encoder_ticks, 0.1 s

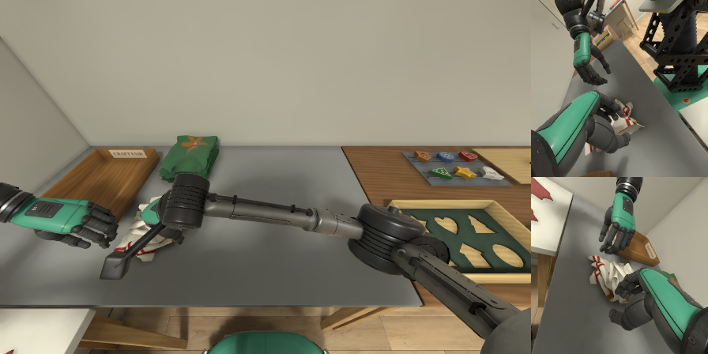R joints 65 3 -75 107 37 -75 33, 350 219 95, 3 7 -100, 50 86 7, 30, tips 15 24 124, 21 69 125, 4 69 125, -12 70 121, -28 72 109. L joints 99 102 -103 106 129 -75 -91, 337 397 82, 0 -8 -100, -8 99 -8, 33, tips 15 -23 124, 21 -71 126, 4 -71 125, -13 -71 122, -28 -74 109. Torso joints 227. Base. Head 0 36. Camera 150 0 480, 71 0 -70, 0 -100 0
2784,2080,1189,3260,2469,1200,2429,30,15,24,124,21,69,125,4,69,125,-12,70,121,-28,72,109,3178,3205,876,3253,3514,1189,1018,33,15,-23,124,21,-71,126,4,-71,125,-13,-71,122,-28,-74,109,227,0,0,2048,2047,2459

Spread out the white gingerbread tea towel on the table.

2784,2080,1189,3260,2470,1200,2429,30,15,24,124,22,69,125,4,69,125,-13,70,121,-28,72,109,3168,3183,866,3244,3520,1167,963,29,15,-26,124,21,-69,125,4,-71,126,-13,-71,122,-28,-72,109,227,0,0,2048,2047,2459
